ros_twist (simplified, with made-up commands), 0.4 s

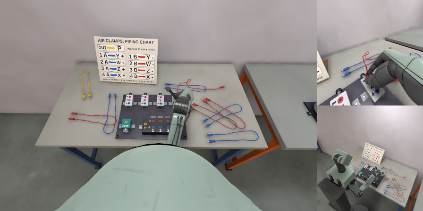R 652 -118 77, 51 33 -79, 57 -82 3, 1, tips 20 42 149, 22 72 151, 8 54 75, -13 52 67. Base. Head 0 56. Camera 101 0 782, 56 0 -83, 0 -100 0

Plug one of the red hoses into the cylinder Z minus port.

twist: {linear: {x: 0.005, y: 0.001, z: 0.005}, angular: {x: 0.00, y: 0.00, z: 0.00}}
gripper: {position: 0.006}
thumb: {thumb_x: 0.000, thumb_y: -0.011, thumb_z: 0.001}
index: {index_x: -0.001, index_y: 0.012, index_z: 0.000}
middle: {middle_x: 0.000, middle_y: 0.000, middle_z: 0.000}
ring: {ring_x: 0.000, ring_y: 0.000, ring_z: 0.000}
cmd_vel: {linear: {x: 0.000, y: 0.000}, angular: {z: 0.000}}
head: {pan: 0.00, tilt: 0.00}
